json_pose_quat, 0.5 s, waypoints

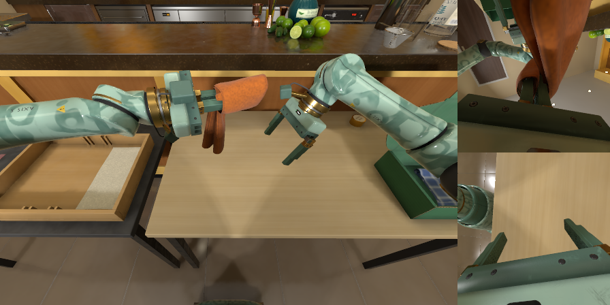R 521 -139 174, -12 46 -88, 96 26 0, 110. L 485 -9 344, 28 -96 -4, 88 25 40, 5. Base. Head 0 49. Camera 178 0 531, 66 0 -75, 0 -100 0
{"right": {"position": [0.521, -0.139, 0.174], "rotation": [0.195, -0.588, -0.771, -0.151], "gripper": 0.110}, "left": {"position": [0.485, -0.009, 0.344], "rotation": [0.628, 0.539, 0.478, -0.293], "gripper": 0.005}, "base": [0.000, 0.000, 0.000], "head": [-0.001, 0.849]}

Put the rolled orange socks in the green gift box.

{"left": {"position": [0.482, -0.020, 0.303], "rotation": [0.652, 0.740, 0.163, 0.029], "gripper": 0.000}}
